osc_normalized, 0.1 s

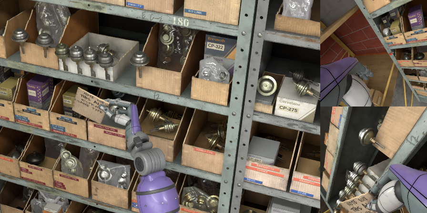R 288 -447 213, 70 69 17, 59 -70 40, 0, tips 14 40 124, 24 52 126, 4 53 125, -10 43 56. L 355 -5 179, 0 0 -100, -100 0 0, 96, tips 15 12 123, 21 -106 124, 4 -106 125, -13 -107 122. Camera -993 -27 1028, 77 -36 -52, -41 -91 3

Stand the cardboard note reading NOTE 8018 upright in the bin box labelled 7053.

[0.097, 0.091, -0.004, -0.026, 0.000, -0.011, 1.00, 0.000, 0.000, 0.000, 0.000, 0.000, 0.000, 0.000, 0.000, 0.000, 0.000, 0.000, 0.000, 0.000, 0.000, 0.000, 0.000, 0.000, 0.000, -1.00, 0.000, 0.000, 0.000, 0.000, 0.000, 0.000, 0.000, 0.000, 0.000, 0.000, 0.000, 0.000]
